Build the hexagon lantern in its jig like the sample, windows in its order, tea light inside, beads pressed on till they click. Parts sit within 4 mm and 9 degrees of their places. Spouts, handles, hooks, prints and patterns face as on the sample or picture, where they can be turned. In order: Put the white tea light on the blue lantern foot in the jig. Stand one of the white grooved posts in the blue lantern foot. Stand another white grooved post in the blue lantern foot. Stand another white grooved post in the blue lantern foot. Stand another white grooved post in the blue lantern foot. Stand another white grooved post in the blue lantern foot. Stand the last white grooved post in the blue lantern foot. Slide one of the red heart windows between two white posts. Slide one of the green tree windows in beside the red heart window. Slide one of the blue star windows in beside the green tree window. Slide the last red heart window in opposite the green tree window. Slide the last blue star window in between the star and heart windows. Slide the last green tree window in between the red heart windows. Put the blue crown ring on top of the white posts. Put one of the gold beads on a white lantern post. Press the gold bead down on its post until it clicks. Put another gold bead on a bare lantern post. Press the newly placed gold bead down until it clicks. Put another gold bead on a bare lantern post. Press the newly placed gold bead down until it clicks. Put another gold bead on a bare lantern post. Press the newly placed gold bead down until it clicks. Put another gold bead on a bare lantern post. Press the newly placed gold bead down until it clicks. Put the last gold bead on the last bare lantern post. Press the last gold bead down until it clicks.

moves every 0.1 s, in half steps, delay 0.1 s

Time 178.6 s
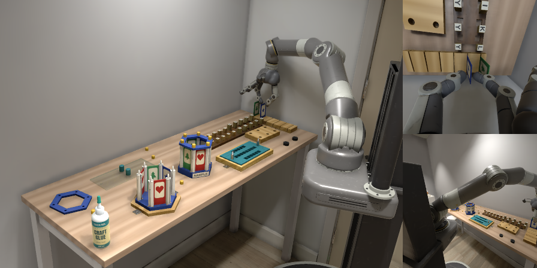C524 R589672743494600506425491566013t500480676i530624657m500517678r470625657e630590648

R498514498
R500506500
hold
Rt500505500m500495500
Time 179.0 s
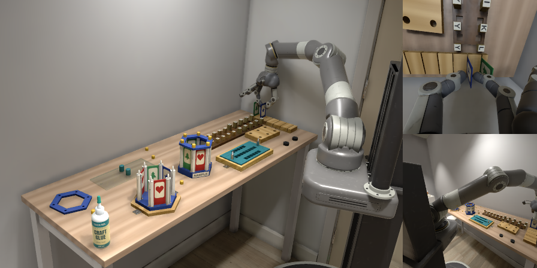C524 R589675743493600506425491566013t500480676i530624657m500517678r470625657e631592649

Rt500506500
Rt500506500m500495500
Rt500506500m500494500
Rt500506500m500495500
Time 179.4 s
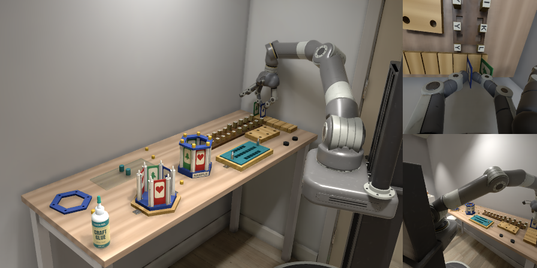C524 R589675743493600506425491566003t500486676i530624657m500512678r470625657e631592649

Rt500502499m500498499
Rt500504498i500498501m500494497r500497503
Rt500505497i500494505m500492496r500493506
Ri500493506m500492497
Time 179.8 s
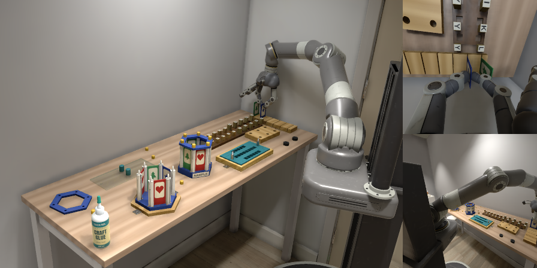C524 R589675743493600506425491566000t500489676i530623659m500510678r470624658e631592649

Ri500492506r500492506
Ri500492506r500492506
Ri500492506r500492506
Ri500492505r500492505
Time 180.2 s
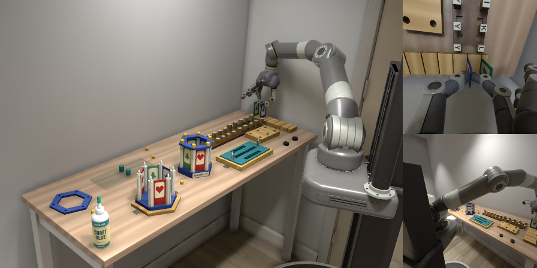C524 R589675743493600506425491566000t500489676i530613666m500510678r470614666e631592649

R500494500t500506498i500493505m500491496r500493505
R500470500t500507497i500494504m500489495r500493504
R498446496500502500500i500494504m500488495r500493504
R490440481498506500500i500497502r500496502
